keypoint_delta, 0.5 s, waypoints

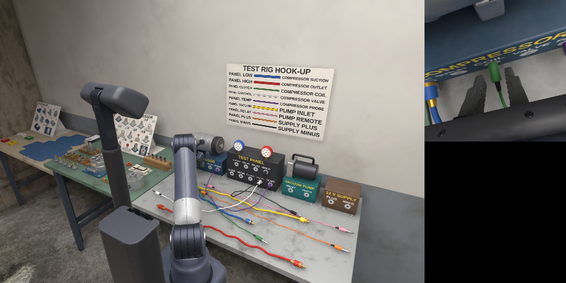R -96 766 1368, 26 87 43, 85 0 -53, 29. Base. Camera 1643, -1 41 91, 100 3 0

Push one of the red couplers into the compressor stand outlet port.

R486403373430501495457501541 B500500500
